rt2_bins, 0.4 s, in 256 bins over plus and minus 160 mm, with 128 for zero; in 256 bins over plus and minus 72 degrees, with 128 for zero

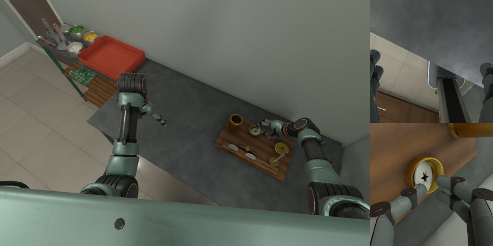R 575 -345 68, 42 36 -83, 64 54 55, 11, tips 0 -15 145, 12 14 147, -12 14 147. L 480 195 218, 0 0 -100, 0 -100 0, 126, tips 0 75 145, 12 -74 147, -12 -74 147. Base. Camera 121 5 862, 50 4 -87, 8 -100 0

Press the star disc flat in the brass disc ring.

0 132 132 122 125 131 128 232 128 128 128 128 128 128 128 128 128 128 128 128 128 128 128 0 128 128 128 128 128 128 128 128 128 128 128 128
